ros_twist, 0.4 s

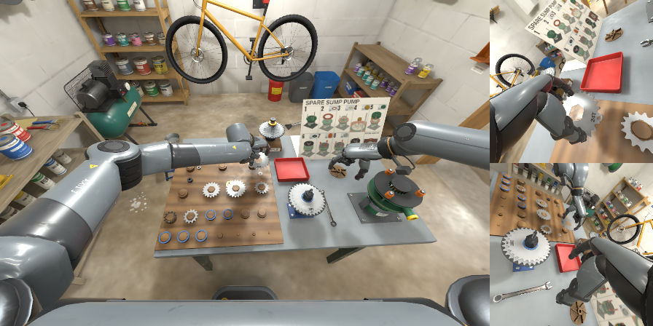R 504 -357 208, 0 -1 -100, 61 80 -1, 50, tips 16 1 124, 28 91 125, 6 44 75, -13 40 66. L 650 -62 111, 3 -1 -100, -72 70 -3, 51, tips 16 0 123, 28 -91 123, 6 -44 64, -13 -42 56. Base. Head 0 50. Camera 127 0 705, 64 0 -77, 0 -100 0

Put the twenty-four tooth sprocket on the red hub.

right_twist: {linear: {x: 0.000, y: 0.000, z: 0.000}, angular: {x: 0.00, y: 0.00, z: 0.00}}
right_gripper: {position: 0.050}
right_thumb: {thumb_x: 0.000, thumb_y: 0.000, thumb_z: 0.000}
right_index: {index_x: 0.000, index_y: 0.000, index_z: 0.000}
right_middle: {middle_x: 0.000, middle_y: 0.000, middle_z: 0.000}
right_ring: {ring_x: 0.000, ring_y: 0.000, ring_z: 0.000}
left_twist: {linear: {x: -0.103, y: -0.083, z: 0.101}, angular: {x: -0.07, y: -0.06, z: 0.01}}
left_gripper: {position: 0.036}
left_thumb: {thumb_x: 0.000, thumb_y: 0.000, thumb_z: 0.000}
left_index: {index_x: 0.000, index_y: 0.000, index_z: 0.000}
left_middle: {middle_x: 0.000, middle_y: 0.000, middle_z: 0.000}
left_ring: {ring_x: 0.000, ring_y: 0.000, ring_z: 0.000}
cmd_vel: {linear: {x: 0.000, y: 0.000}, angular: {z: 0.000}}
head: {pan: 0.00, tilt: 0.00}
